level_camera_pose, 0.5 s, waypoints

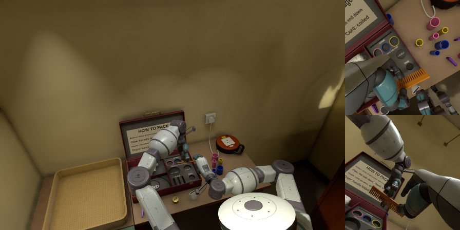R 119 1011 931, -22 58 79, -17 -82 55, 14, tips 22 34 153, 23 82 155, 9 54 93. L 64 1049 963, 22 58 -79, 15 -82 -56, 19, tips 25 -30 134, 26 -84 136, 9 -55 79. Base. Camera 1249, -2 57 82, 100 3 0
R530753483478558579483418555014t500500500i500500500m500500500 L516762491522558421515418444019t500500500i500500500m500500500 B500500500

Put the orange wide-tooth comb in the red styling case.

R528757486482559579493419559014 L516762491522558422515418444004t501486494i502514493
